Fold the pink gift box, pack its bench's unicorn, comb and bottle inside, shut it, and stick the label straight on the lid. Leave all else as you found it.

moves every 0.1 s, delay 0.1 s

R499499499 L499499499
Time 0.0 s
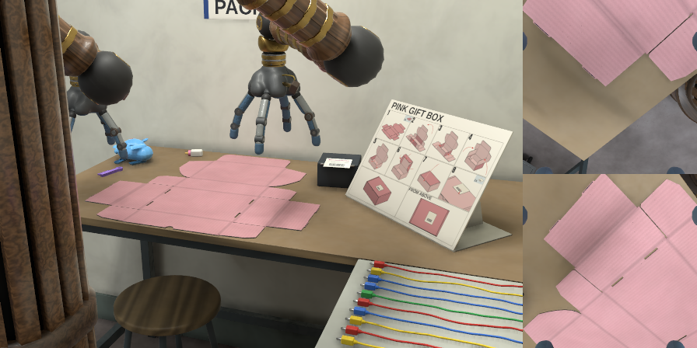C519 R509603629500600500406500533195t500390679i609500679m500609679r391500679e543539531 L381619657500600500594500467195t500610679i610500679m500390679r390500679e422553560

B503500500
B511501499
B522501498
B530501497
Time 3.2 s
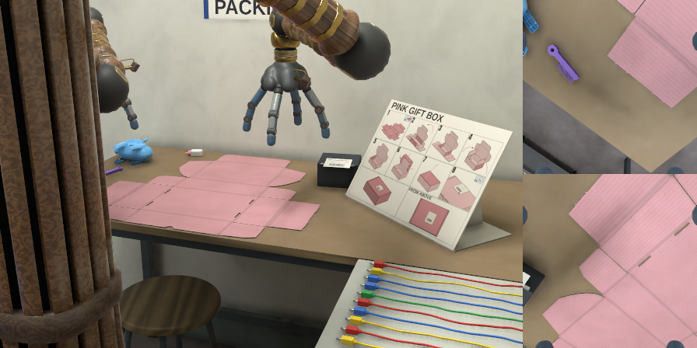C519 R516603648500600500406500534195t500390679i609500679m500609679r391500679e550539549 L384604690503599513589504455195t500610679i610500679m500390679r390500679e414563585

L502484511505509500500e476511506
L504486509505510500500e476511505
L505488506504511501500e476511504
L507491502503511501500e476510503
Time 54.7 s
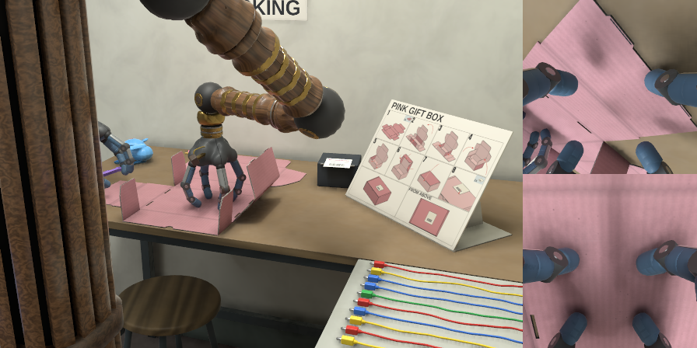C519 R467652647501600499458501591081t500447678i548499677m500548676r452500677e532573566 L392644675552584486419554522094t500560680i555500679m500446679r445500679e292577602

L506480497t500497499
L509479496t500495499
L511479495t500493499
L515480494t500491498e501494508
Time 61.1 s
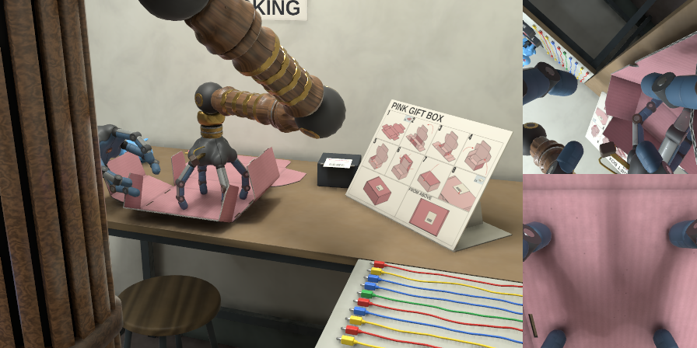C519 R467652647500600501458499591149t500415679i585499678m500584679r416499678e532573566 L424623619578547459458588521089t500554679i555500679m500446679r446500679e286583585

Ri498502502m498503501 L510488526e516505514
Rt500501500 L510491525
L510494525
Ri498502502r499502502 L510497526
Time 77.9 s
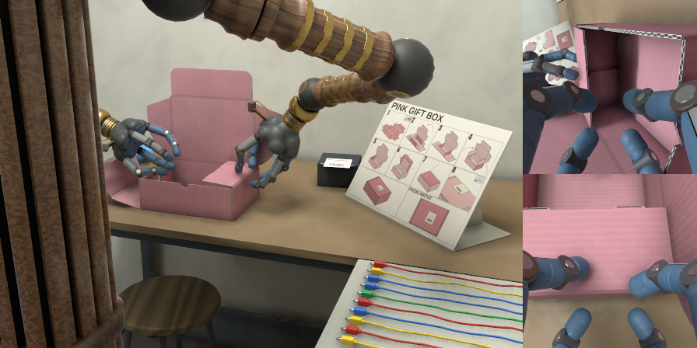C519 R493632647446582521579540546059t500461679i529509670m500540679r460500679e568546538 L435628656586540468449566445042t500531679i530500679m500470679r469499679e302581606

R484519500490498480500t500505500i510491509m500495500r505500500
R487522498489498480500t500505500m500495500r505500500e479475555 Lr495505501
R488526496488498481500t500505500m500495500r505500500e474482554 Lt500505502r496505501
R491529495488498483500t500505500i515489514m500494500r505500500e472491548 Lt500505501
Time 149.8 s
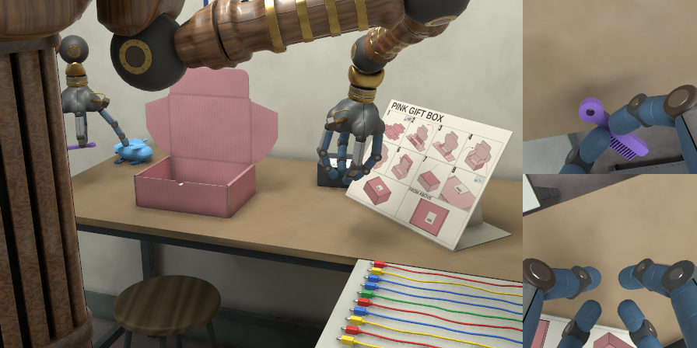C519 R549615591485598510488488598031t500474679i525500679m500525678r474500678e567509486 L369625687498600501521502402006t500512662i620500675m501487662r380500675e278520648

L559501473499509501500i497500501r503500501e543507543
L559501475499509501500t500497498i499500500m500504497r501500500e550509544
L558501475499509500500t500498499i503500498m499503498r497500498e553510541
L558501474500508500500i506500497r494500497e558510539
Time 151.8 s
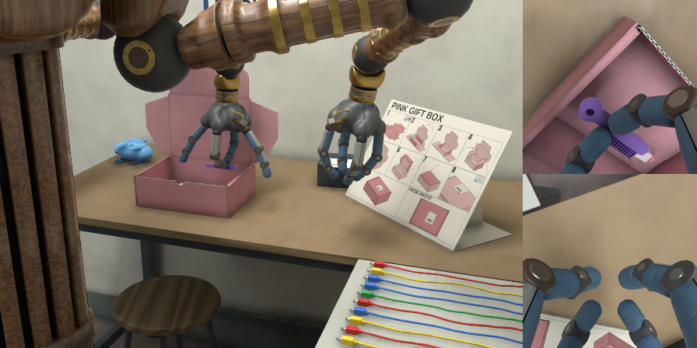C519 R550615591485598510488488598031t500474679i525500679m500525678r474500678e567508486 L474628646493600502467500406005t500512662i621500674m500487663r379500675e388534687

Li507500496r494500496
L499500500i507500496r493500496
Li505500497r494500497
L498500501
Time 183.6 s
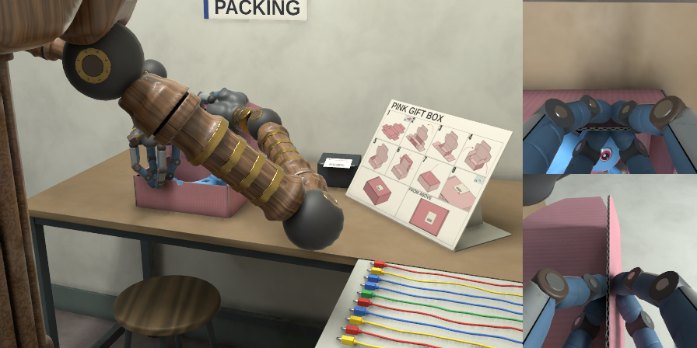C519 R462590662442504581559433545010t500485678i516500680m506515678r488500677e527605505 L430636639500600500410500456008t500514679i513501679m499487679r486499679e331536647

R501481505479500507500t500491500i513499498m494514500r489500501e518469521 L499498500t500504499i505499499m501495499r496500499
R501482505479500508500i507499501m495511501e511477524 Lt500511500i512499500m501489500r488501499
R501483507481500507500i501500501m498503501r496500501e510476524 L499498499t500513501m501489501r489501500
R501484507484500506500i498500501m500497501e510473523 L498496499t500507501i508500501
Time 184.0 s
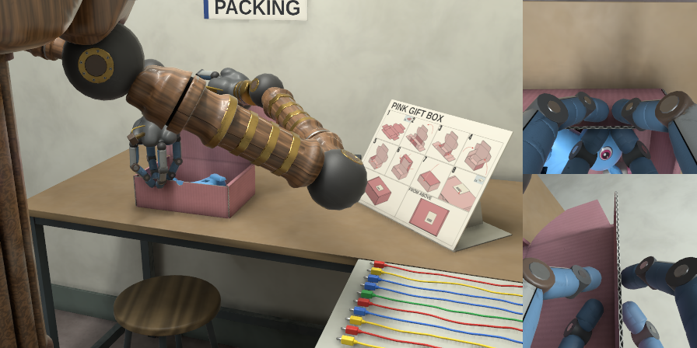C519 R462583664440522577565457563035t500474678i528500678m499529678r476500678e536590512 L430636639500600500410500456017t500519678i518500678m499482678r482499678e331536647

R498485498489500504500m501496501e509477512 L498492499r497500501
R494484487494500502500i498500500e508483500 L499487499i501500501m500499500
R492480480496500502500m501498500e508485493 L499479499
R495480477497499501500e506489492 L497473500500501499500
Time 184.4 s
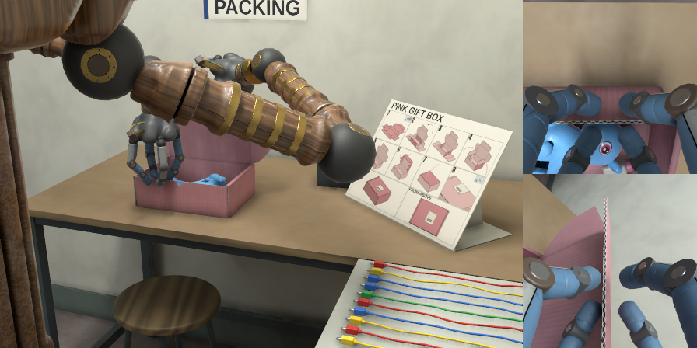C519 R462577663439532572567473569033t500474678i526500679m500527679r474500678e540580517 L430633639500600500410500456032t500526679i525500679m500474679r474500679e330534647

R512489478499493496500e497510492 L486468509497500494500
R531500479502487491500e493519492 L474466519495500489500
R538505480504484490500e496511494 L465470526494500485500e428499494
R538505481504484490500e500502497 L461477529493500483500e423509489
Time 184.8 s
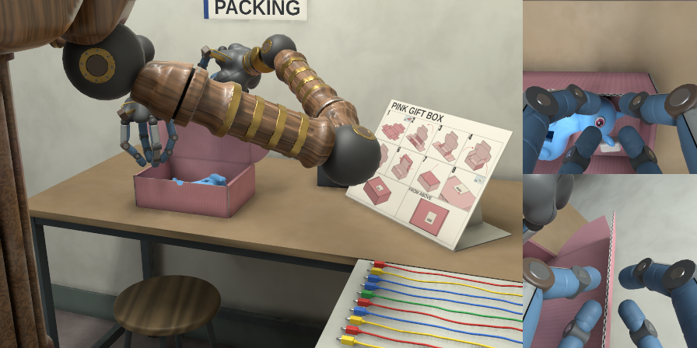C519 R468573653434536566559470575032t500474678i526500679m500526679r474500678e541581512 L425619643508600497410506456032t500526679i526500679m500474679r474500679e317529647

R540505481504484490500e502495501 L458479531492500481500e422522483
R543506483504483489500 L457479533491500480500e426534477
R546508490504482488500 L461478539491499480500e440538476
R547511500504482488500 L467479545492499480500e459539479
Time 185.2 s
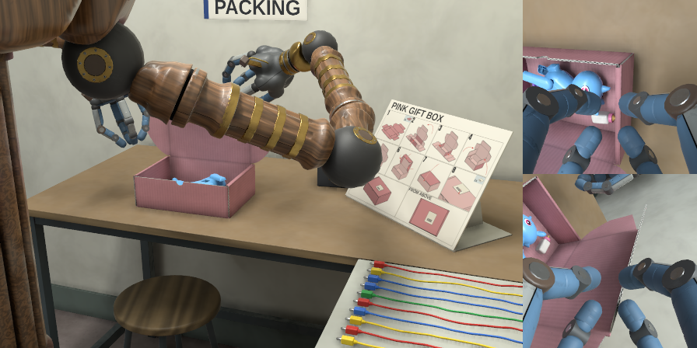C519 R486575645426543552534458584032t500474678i526500679m500526679r474500678e541579510 L409609656535593487415526455032t500526679i526500679m500474679r474500679e283537639

R547514511503484489500 L477480550493500482500e479536486
R544515518503485489500 L487480553493500484500e500530496
R542516522503485489500 L494481554494500485500e515524504
R540517524503486490500 L497482555494500485500e524521508
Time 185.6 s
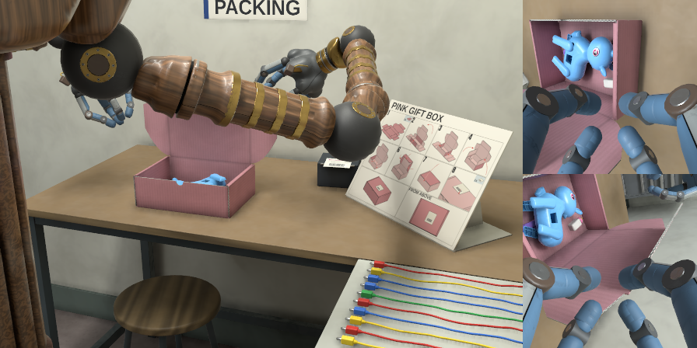C519 R506581648423553536506449586032t500474678i526500679m500526679r474500678e542570523 L399599676559578478424543451032t500526679i526500679m500474679r474500679e272551632

R528521525503489491500 L508488549495499487500e534515513
R510527527503492493500 L523497538496499490500
R499523520502495495500 L524501523498499494500
R497512509 L513501508
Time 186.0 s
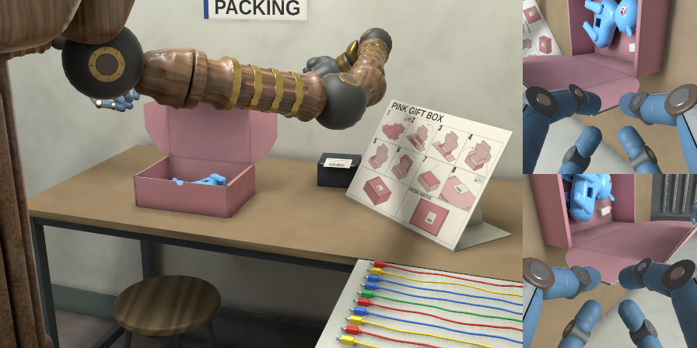C519 R518591659424560525485446583032t500474678i526500679m500526679r474500678e538562543 L402593698573563472434553447032t500526679i526500679m500474679r474500679e284558637

hold
hold
hold
L500501500
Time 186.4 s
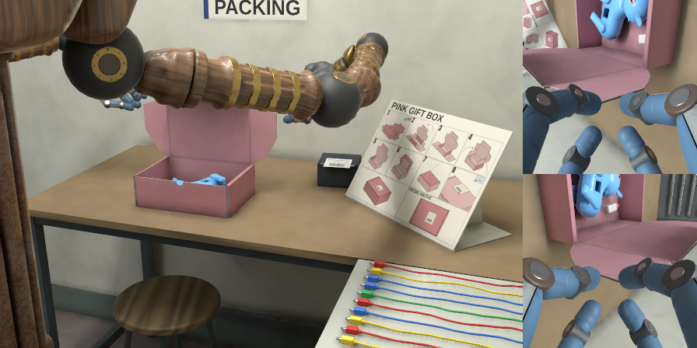C519 R517594661425562524482446582032t500474678i526500679m500526679r474500678e536562546 L406593700574561473435554446032t500526679i526500679m500474679r474500679e287559638

hold
R500501501 L501501500
R501500500 L501501499
L500500499
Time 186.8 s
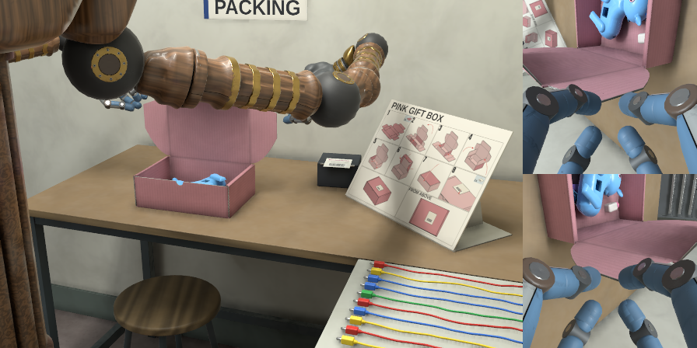C519 R518594662425562524482446582032t500474678i526500679m500526679r474500678e536562546 L406594701574561473435554446032t500526679i526500679m500474679r474500679e288559638

hold
hold
R486508500503500499500 L508508490503500499500
R474517501505499498500 L516517482506499498500
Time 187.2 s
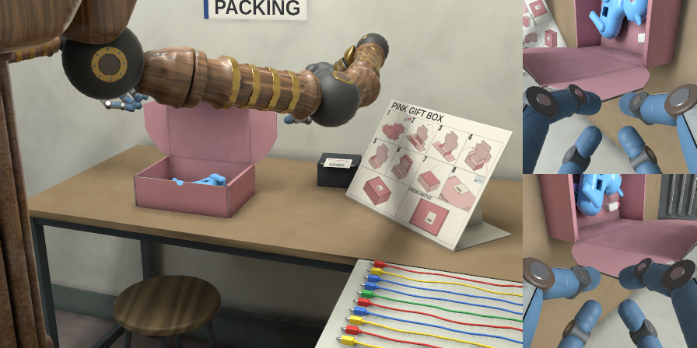C519 R517595662425562525482446582032t500474678i526500679m500526679r474500678e536562546 L407595700574562473435554446032t500526679i526500679m500474679r474500679e288559638

R473520503 L520519483e502514497
R478515505t500502500i498500500m500497500r502500500 L518516489t500498500i497500500m500502500r502500500e510508501
R487509504t500504500i496500500m500495500r504500500 L512510495t500495500i495500500m500505500r504500500e511505502
R495503501i496500500m500495499 Li494500500r505500500
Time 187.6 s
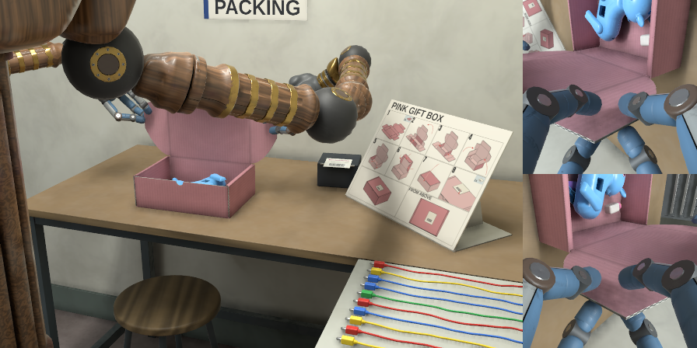C519 R507603664426562526480443580030t500475678i525500679m500525679r475500679e535569544 L415603695575562477437558448030t500525679i524500679m500475679r475500679e288564637

R499499499501500500500t500504500i495500500m500494499r505500500 Lt500495500i494500500m500505500r505500500
Rt500504500i495500500m500495500r505500500 Lt500495500i494500499m500505500r505500500
Rt500504500i495500500m500496500r505500500 Lt500495500i494500499m500505500r505500500
Rt500504500i495500500m500496500r505500500 Lt500495500i494500500m500505500r505500500
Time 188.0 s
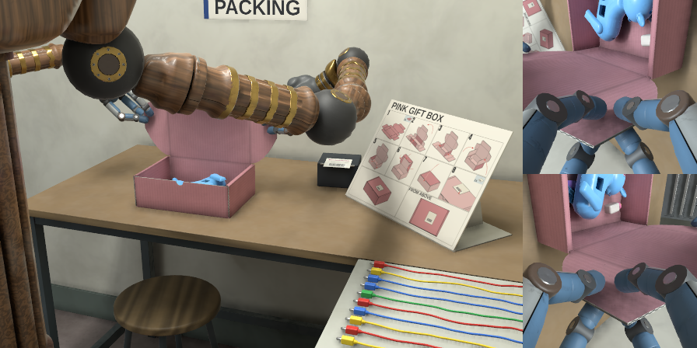C519 R507603664426562527480442579018t500480678i519500679m500518679r480500679e534570544 L415603695575562477437558448018t500518679i517500679m500481679r481500679e288565637

Rt500504500i495500500m500495500r505500500 Lt500495500i495500500m500505500r505500500
Rt500504500i495500500m500495500r505500500 Lt500495500i495500500m500505500r505500500
Rt500504500i495500500m500495500r505500500 Lt500495500m500506500r506500500
Rt500504501m500500499r506500500 Lt500496497i493500496m501507496r507500496
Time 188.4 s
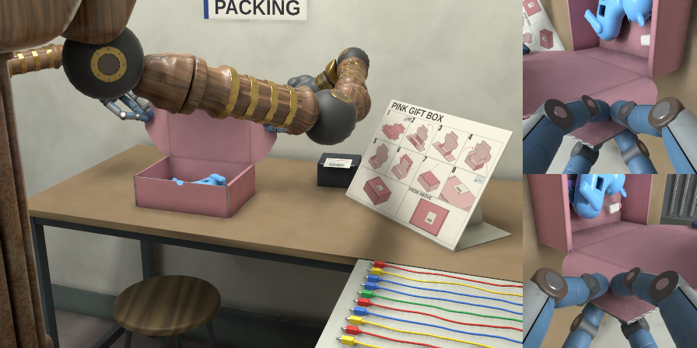C519 R507603664426562527481442579010t500485679i515500679m500514679r486500679e534570544 L415603695575562477437558448009t500513679i513500680m499485680r485500680e288564637

Rt500503498i493500496m500493496r507500496 Lt500488492i481500488m501519488r518501488
Rt500511492i482501488m500481488r518499488 Lt500481486i471500478m501529478r528501478
Rt500518487i472501480m500470480r528499479 Lt500479486i470499477m501529478r529501478
R499499498500502500500t500520486i471501478m501469478r530499477 L498499498500498500500i471499478r528501479
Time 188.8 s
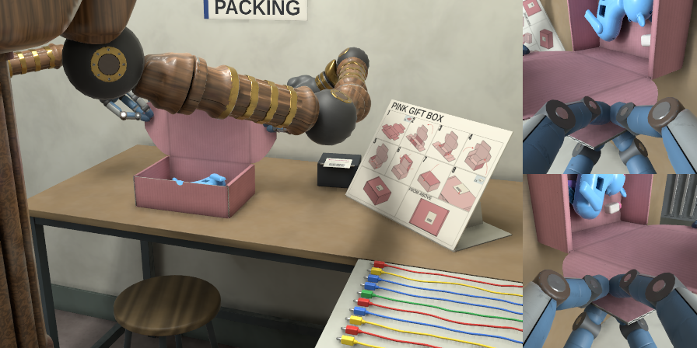C519 R507603664426562527481442579005t500487678i511499678m499512678r488501678e534570544 L416603695575562476437558448003t500511678i510501678m499488678r488499678e288565637

R499499495500512500500t500519488i472502480m501471480r529499479e507508478 L497499495500488500500t500481487i471499479m502528480r527501480
R497499491500522500500e511518456 L496500491500478499500r527502480
R495499487500526500500t500518488e509523450 L495499488501474499500
R495500488501524501500e505520456 L496500488500476499500e469488489
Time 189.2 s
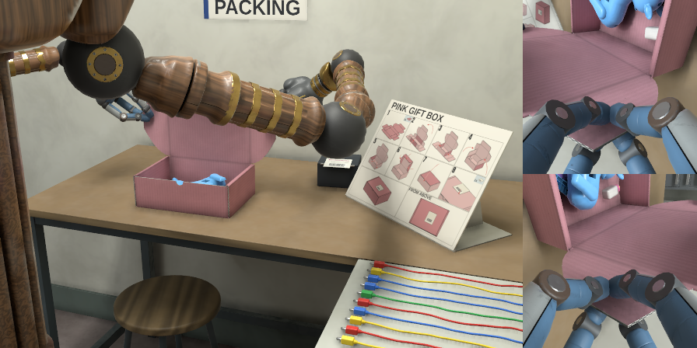C519 R506603663433562542498443582003t500488677i511498677m500511678r489501678e537574534 L415603693579561493449558436003t500511677i510501678m499488678r489499677e280565633

R495501491501520501500 L497500490500480499500e476475494
R495501491500518501500 L498501491500482499500e482471497
R494501491500518501500i472504480r529498479 L498501489500482499500i471498479r528504480e488477498
R493501490500518500500 L499501487499483500500e492492497
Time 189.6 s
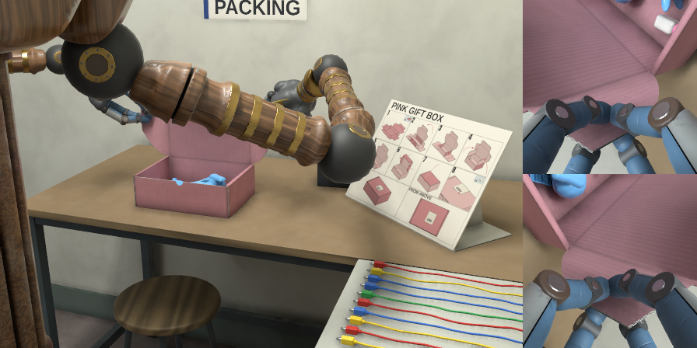C519 R504603660448561560523442578002t500489677i511498678m500511678r489501678e540581516 L415603689578560517471558424003t500511677i511502678m500488678r489498677e268556629

R491501490500517500500i472505480r529497479 L500501486499484500500i471497479e496513495
R490501491500517500500 L501501486500483499500e502532493
R487501491500518500500i472506480r529496478 L503501485500481499500r527505481e508544492
R483501491500521501500 L506501483500479499500e517548494
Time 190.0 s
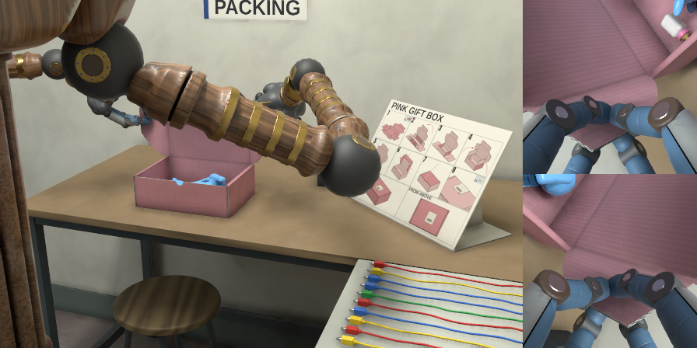C519 R501604656464560571542442570002t500489677i511498678m500511678r489501678e540583506 L415604684572560535491558419003t500511677i511501678m500488678r489498677e265560627

R480501491500522501500m500472480 L510500481500477500500i471497479e526545499
R477501494500521500500i472506480 L513500481500477500500r527506481e535540503
R477500497500521500500e480532516 L516500484500478499500e542534506
R476500499500521501500t500516489i475504483m501475482r526497481e477533523 L517500485500479499500t500483489i474497482m502525482r525504483e547527509
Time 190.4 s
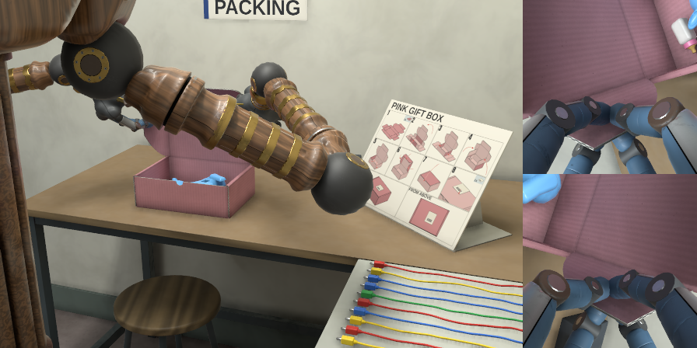C519 R494604653488560579562442553002t500489677i510499677m499511678r489501678e537590503 L419604678558560556517558420003t500511677i510501678m499489678r489499677e275578626

R486499500500511500500t500508495i489502493m501488493r513498492 L509499492500489499500t500492495i488499493m501512493r512502493e527512506
R500498500500496499500t500500499i501500500m501500500r500501500 L498498500501503500500t500500499i501500500m501500500r500499500
R511498500500487499500t500499500m501501500r500501500 L490498507501512501500t500501500m501499500r499500500
R515499500500484500500t500499500i502500500m501501500r499500500 L488498510500516500500t500501500i502500500m501499500r499500500
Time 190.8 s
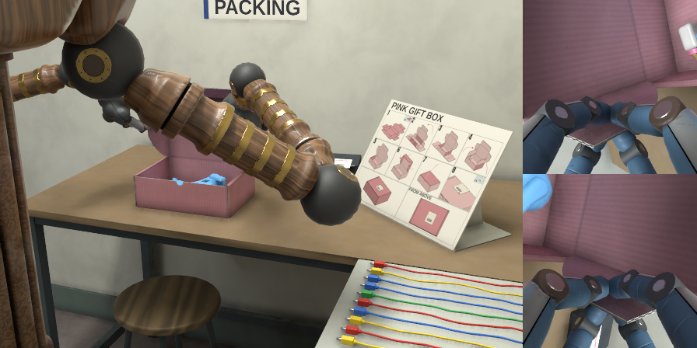C519 R492603653494560580566442548006t500487677i512499678m498512678r487501679e532597507 L421604676553559561524558422006t500513678i511501678m498487678r487499678e283583627

R516499502500483500500t500499499i502500499m501501499r499500499e517471491 L488499512500517500500t500501499i502500499m501499499r499500499e470474496
R516499504500483500500t500497499i503500499m501503499r497500499e517469496 L489499514500517500500t500503499i503500499m501497499r497500499
R515499505500485500500t500489500i512501500m501510500r488499499 L491498513500516500500t500510500i512500500m501490500r489501500
R513498505500486500500t500484502i521501501m501516501r480499500 L493498512500515500500t500516502i520499501m501485501r481502501
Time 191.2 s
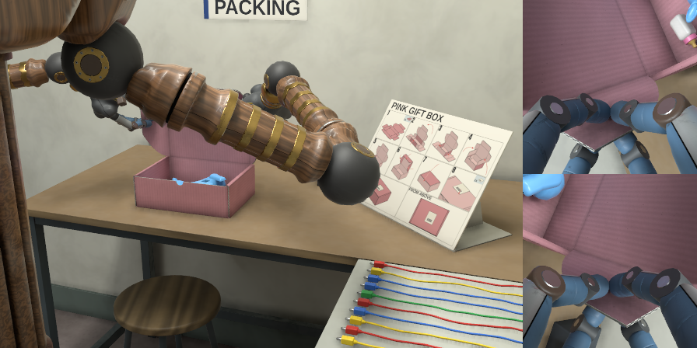C519 R498604655475560576552442563011t500484676i515498677m499515677r484501678e539586502 L417603682566560546504558419011t500515677i514501677m499484678r484498677e271573625

R509497503500489499500t500481502i521501501m501520501r478499500 L494497509500511500500t500519502i521499501m501481501r479502501
R506496500500493500500t500481501i520501501m500520501r481499501 L494496505500507500500t500519501i520499501m501481501r481501501
R506493494500498500500t500481501i517501501m500520501r483500501 L490493499500502500500t500518500i518500501m500481501r483500501
R508487487500503500500t500481500i518500501m500520500r483500501e503493490 L484488496500496500500t500518500i518500501m500481501r483500501e490495495
